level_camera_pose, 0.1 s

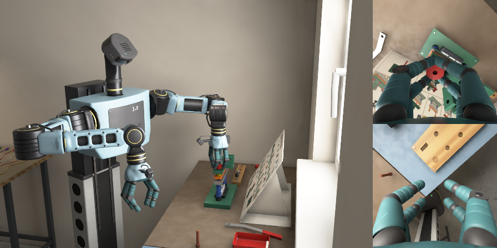R -150 590 1218, 9 99 -15, -84 -1 -54, 31, tips 19 -24 131, 19 24 131, -19 24 131, -19 -24 131. L 120 625 1641, 0 100 0, -31 0 95, 0, tips 19 6 127, 19 -6 128, -19 -12 130, -19 12 130. Base. Camera 1581, 0 26 96, 100 2 0
R463648554509599485416499446031t500500500i500500500m500500500r500500500 L530656660500600500469500595000t500500500i500500500m500500500r500500500 B500500500

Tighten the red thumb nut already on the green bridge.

R462647554509599485416500446032 L530656660500600500467500594006t499512503i500490502m500496500r500503500
